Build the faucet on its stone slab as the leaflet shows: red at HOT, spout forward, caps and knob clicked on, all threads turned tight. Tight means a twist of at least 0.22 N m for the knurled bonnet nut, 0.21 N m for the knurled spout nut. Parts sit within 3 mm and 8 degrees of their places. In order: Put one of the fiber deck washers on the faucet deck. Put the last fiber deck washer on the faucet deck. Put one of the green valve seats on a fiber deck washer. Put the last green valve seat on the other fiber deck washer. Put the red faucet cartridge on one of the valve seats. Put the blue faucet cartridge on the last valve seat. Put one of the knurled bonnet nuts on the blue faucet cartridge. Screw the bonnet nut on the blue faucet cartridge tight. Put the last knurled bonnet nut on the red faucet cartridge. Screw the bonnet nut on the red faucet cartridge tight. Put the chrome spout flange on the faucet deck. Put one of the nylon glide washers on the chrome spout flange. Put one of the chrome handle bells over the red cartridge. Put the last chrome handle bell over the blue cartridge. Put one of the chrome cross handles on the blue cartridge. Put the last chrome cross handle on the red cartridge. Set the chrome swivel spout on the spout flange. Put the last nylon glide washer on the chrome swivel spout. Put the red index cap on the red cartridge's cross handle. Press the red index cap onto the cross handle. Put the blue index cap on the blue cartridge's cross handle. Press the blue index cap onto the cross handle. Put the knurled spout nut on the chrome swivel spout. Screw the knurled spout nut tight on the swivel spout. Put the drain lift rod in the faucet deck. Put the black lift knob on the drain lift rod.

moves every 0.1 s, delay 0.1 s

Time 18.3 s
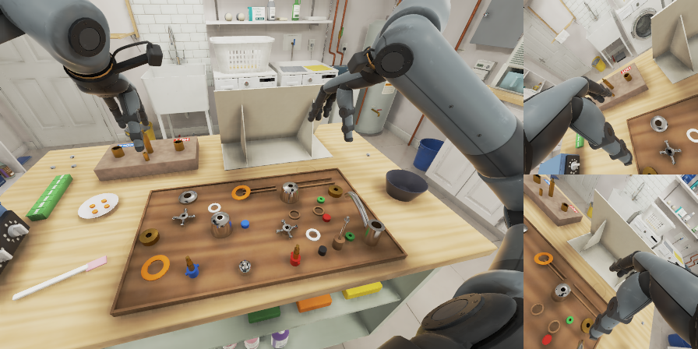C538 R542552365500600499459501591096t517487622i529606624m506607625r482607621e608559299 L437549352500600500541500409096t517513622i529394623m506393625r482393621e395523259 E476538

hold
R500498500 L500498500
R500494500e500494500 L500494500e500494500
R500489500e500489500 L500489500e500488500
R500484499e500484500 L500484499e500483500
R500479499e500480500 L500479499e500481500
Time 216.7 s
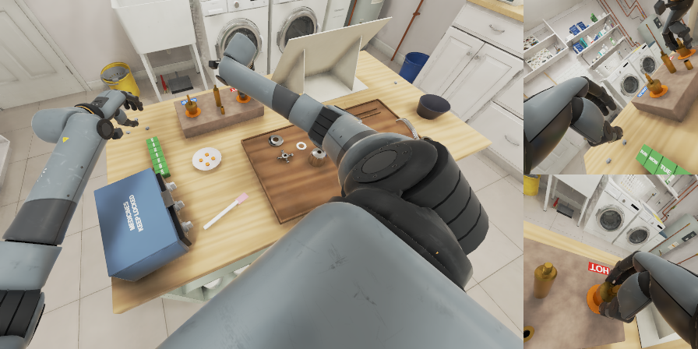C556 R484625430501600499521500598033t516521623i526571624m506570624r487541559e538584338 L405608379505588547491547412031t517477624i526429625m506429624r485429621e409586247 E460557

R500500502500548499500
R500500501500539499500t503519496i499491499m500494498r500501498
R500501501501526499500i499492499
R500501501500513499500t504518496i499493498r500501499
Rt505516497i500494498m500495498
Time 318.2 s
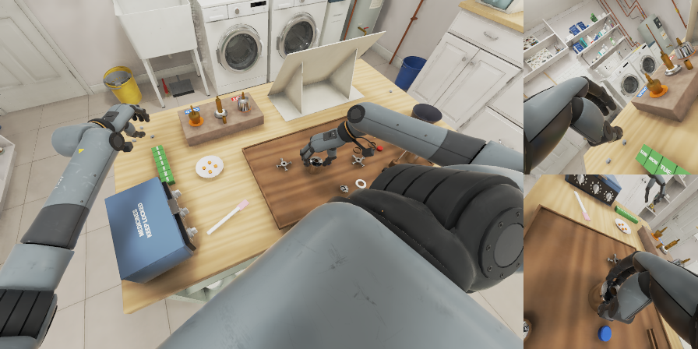C556 R549646359500600500401500512044t517517624i526577624m506577624r487540561e610568285 L405619379505588547491547412031t517477624i526429625m506429624r485429621e412589247 E460557

R500499500
R500491500
R497483501r500501498
R485478506500501499500
R471478511500503499500e497491520
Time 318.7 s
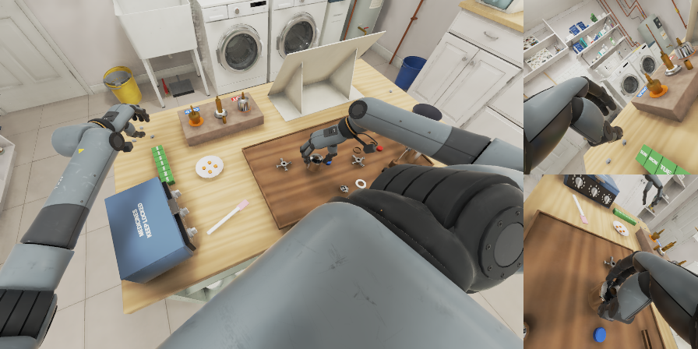C556 R547640361500600500401500512044t516517623i526577625m506577624r487541558e610566286 L405619379505588547491547412031t517477624i526429625m506429624r485429621e412589247 E460557

R460481517500504500500r500501499e494492528
R455485520500505501500e490494533
R453487521500505501500
R453487521501505500500
R454487520501505500500
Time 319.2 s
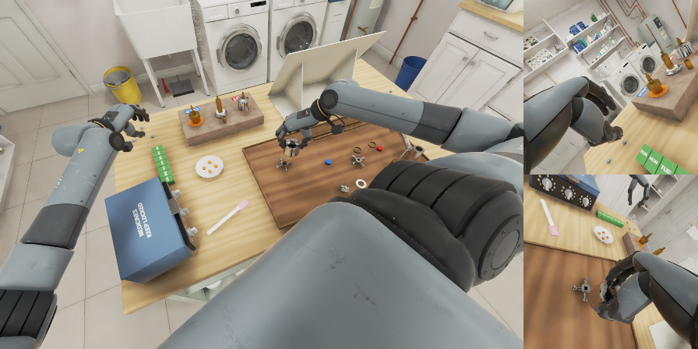C556 R523632371501600500402501521044t516517623i526577625m506577624r487542557e604562305 L405619379505588547491547412031t517477624i526429625m506429624r485429621e412589247 E460557

R453487520501505501500
R453487521500506501500
R454487521500506501500
R453487521501505501500
R453487521501505501500
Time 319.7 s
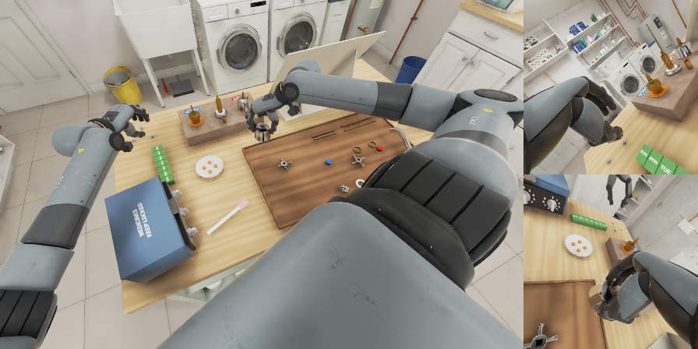C556 R498625383500600500405501530044t516517623i526577625m506577624r487542557e591564323 L405619379504588547491547412031t517477624i526429625m506429624r485429621e412589247 E460557

R453487521501505501500
R452487520501505501500
R452488520501505501500
R452487521501505501500
R452488521500505500500
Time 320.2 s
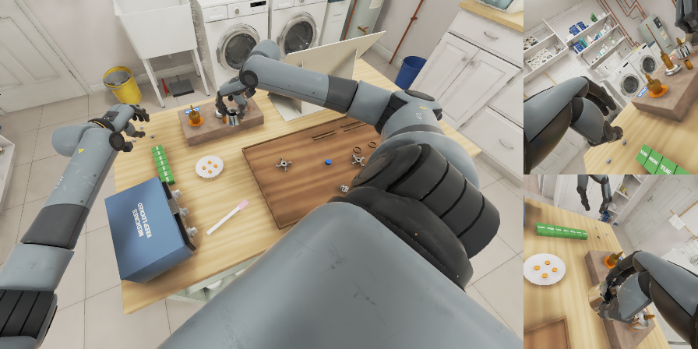C556 R473618395500600500408500539044t516517623i526577625m506577624r487542557e569573335 L405619379504588547491547412031t517477624i526429625m506429624r485429621e412589247 E460557

R452488520500505500500
R452487520501505501500
R452487520501505501500t504526494r500501499
R452489519501505500500
R454492518501505500500
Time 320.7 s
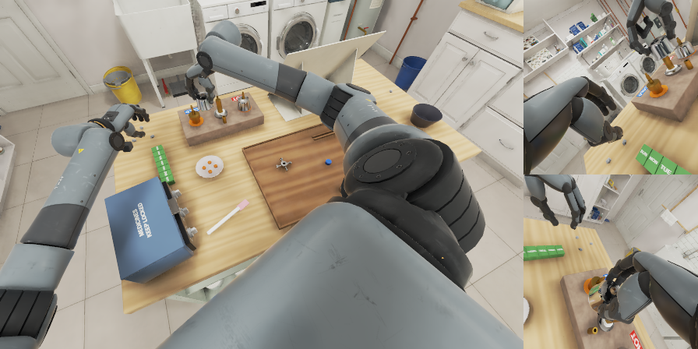C556 R447612406500600500412500548044t517517624i526577625m506577624r486543556e541573343 L405619379504588547491547412031t517477624i526429625m506429624r485429621e412589247 E460557

R467504513
R481516507501502501500
R493523503
R499523500
R501523499
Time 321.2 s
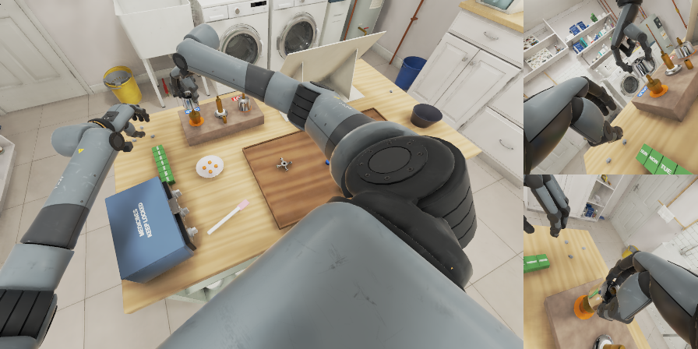C556 R437619410499600501414499551044t518517624i526577625m506577624r486543556e528574342 L405619379505588547491547412031t517477624i526429625m506429624r485429621e412589247 E460557

R500521499
R499512499
hold
hold
R501499500t502526494m500488497
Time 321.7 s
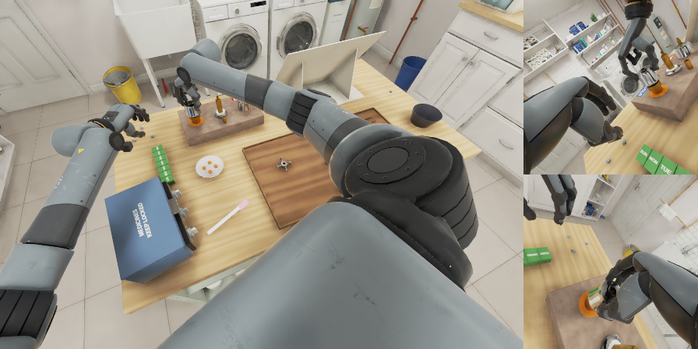C556 R438625410499600501414499551044t518517624i526577625m506577624r486543556e528576341 L405619379505588547491547412031t517477624i526429625m506429624r485429621e412589247 E460557

R500501500
R500506500499500501500
R500511500498500502500
R500512501
R500509500
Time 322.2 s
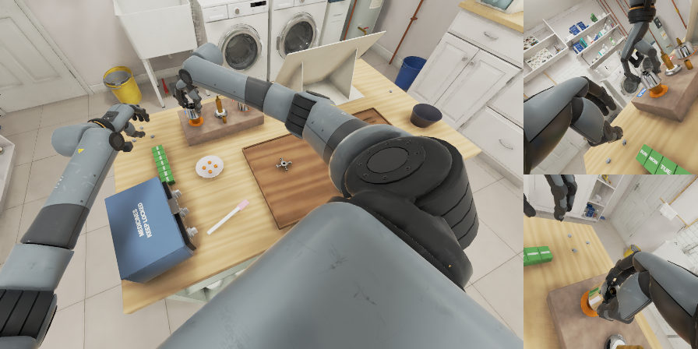C556 R438629410498600499414498551044t517517624i526577625m506577624r486543556e527577340 L405619379505588547491547412031t517477624i526429625m506429624r485429621e412589247 E460557

R500505499
hold
hold
R500499500
R500499500499499500500
R500501501498494501500
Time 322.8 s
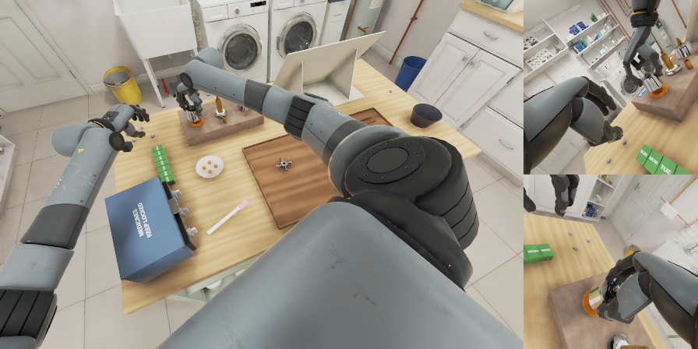C556 R438631410498600499414498551044t517517624i526577625m506577624r486543556e527578340 L405619379505588547491547412031t517477624i526429625m506429624r485429621e412589247 E460557

R501503501497490501500
R502504501496489502500
R501503502497490502500
R501503501498494501500
R501503501499499500500
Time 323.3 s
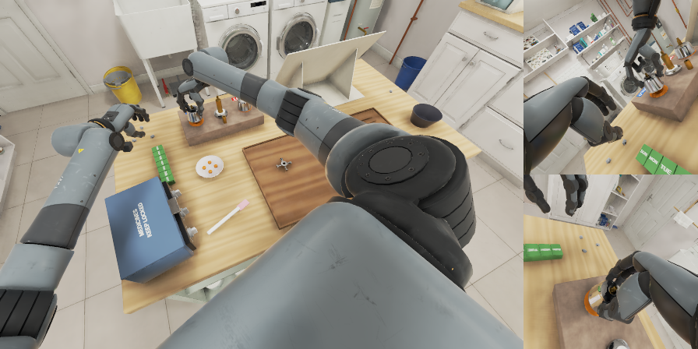C556 R438632410496600493407498536044t517517624i526577625m506577624r486543556e520574340 L405619379505588547491547412031t517477624i526429625m506429624r485429621e412589247 E460557

R501502500500505500500t501526494
R500501499500509500500
R500501499499511499500
R500501499499512499500
R500501499500511499500
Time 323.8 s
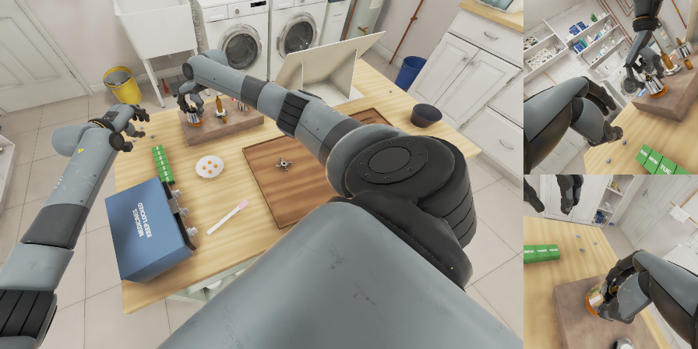C556 R437633410495600492411499545044t516517623i526577625m506577624r486543556e523577340 L405619379505588547491547412031t517477624i526429625m506429624r485429621e412589247 E460557

R500501499500509499500
R500501499499509499500
R500501499499508500500
R499501499502502499500
R500502500504496498500
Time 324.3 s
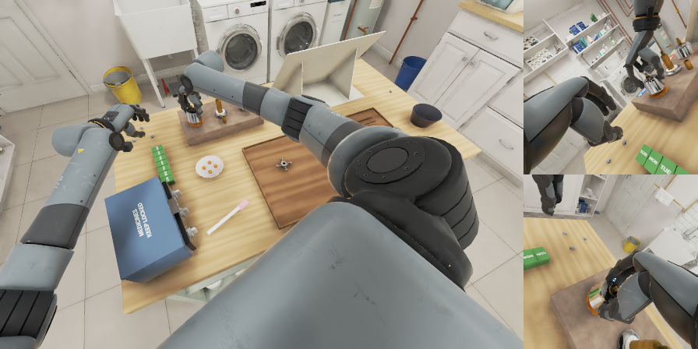C556 R437633410495600492421501561044t516517623i526577625m506577624r486543556e526579339 L405619379505588547491547412031t517477624i526429625m506429624r485429621e412589247 E460557

R500502500505492498500
R500502501504490498500
R500500501503493498500
R500499500e500496502
hold
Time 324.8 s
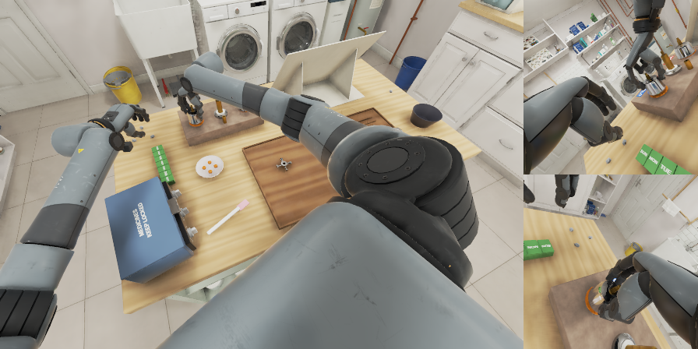C556 R438634410499600499414500551044t516517623i526577625m506577624r486543556e525578339 L405619379505588547491547412031t517477624i526429625m506429624r485429621e412589247 E460557

Rt504526494
hold
hold
R500503500
R500506500t502520496i499490498m500491498
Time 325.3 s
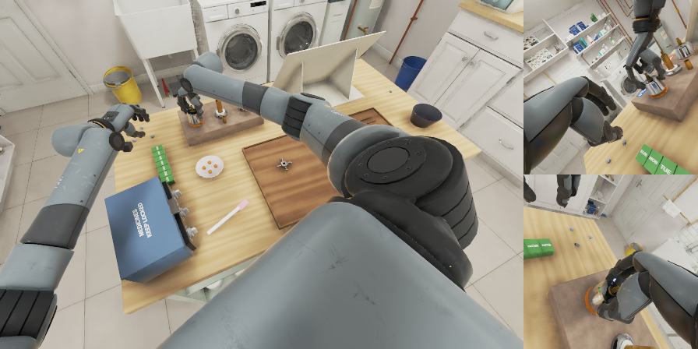C556 R438634410500600500414500551044t517517624i526577625m506577624r486543556e525578340 L405619379505588547491547412031t517477624i526429625m506429624r485429621e412589247 E460557

Rt500507499i500496499m500497499
Rt500499500i500501500m500501500
Rt500499500i500501500m500501500
Rt500499500i500502500m500502500
Rt500498500i500502500m500502500
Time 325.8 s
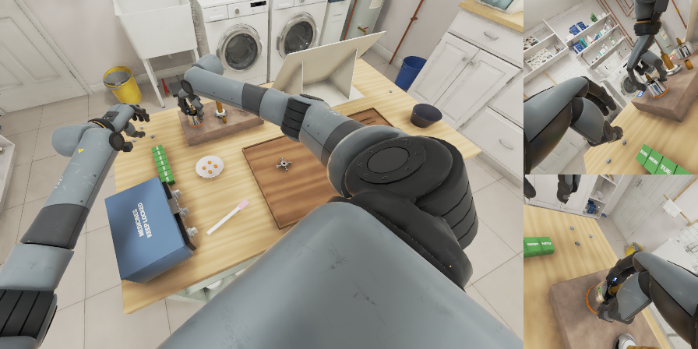C556 R438636410500600500414500551048t517515624i526579625m506579624r486543556e525578339 L405619379505588547491547412031t517477624i526429625m506429624r485429621e412589247 E460557

Rt500494500i501506500m500506500r500499502
Rt500493500i501506500m500506500r500499505
Rt500495500i500504500m500504500r500499505
Rr500499505
Rr500499505
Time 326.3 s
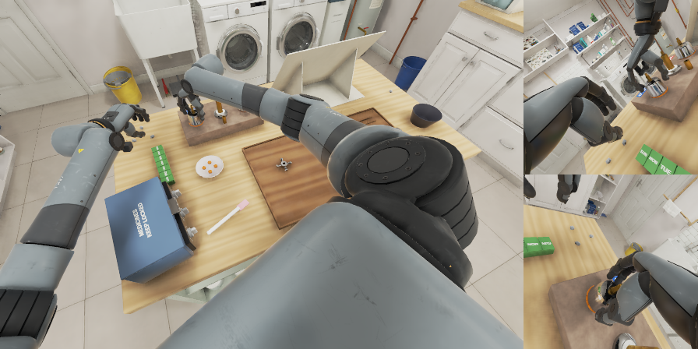C556 R438636410500600500414500551060t517509624i527585625m506585624r487542560e525578340 L405619379505588547491547412031t517477624i526429625m506429624r485429621e412589247 E460557

Rr500499505
R500498500
R500484499t500501500
R500468499
R501457500
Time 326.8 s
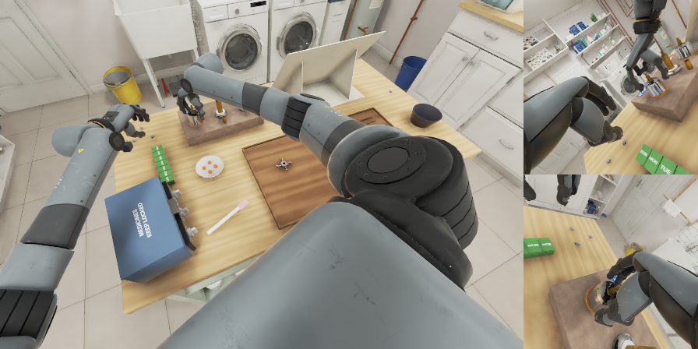C556 R437633410500600499414500551061t517508624i527585625m506585624r487541566e526578340 L405619379505588547491547412031t517477624i526429625m506429624r485429621e412589247 E460557

R503455498500501500500t500503500i500497500m500497500
R514467492499506500500t500508500i499491500m500492500
R526484486499513500500t500502500i500496500m500495500
R534500482500517500500t500507500i500497500
R537510480500518500500t500501500i500498500m500498500e545510492
